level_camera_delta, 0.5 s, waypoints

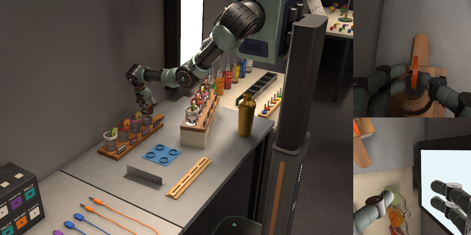R 169 676 1919, -40 88 25, -75 -47 47, 47, tips 0 -33 146, 12 32 147, -12 32 147. L -139 863 1686, 19 90 40, 86 4 -51, 16, tips 0 18 145, 12 -16 147, -12 -16 146. Base. Camera 970, 0 48 88, 100 0 0

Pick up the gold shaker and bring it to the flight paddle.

R526523462474491504543t500478500i500522500m500523500 L500470501500500500501t500500501i500500500m500499501 B500500500
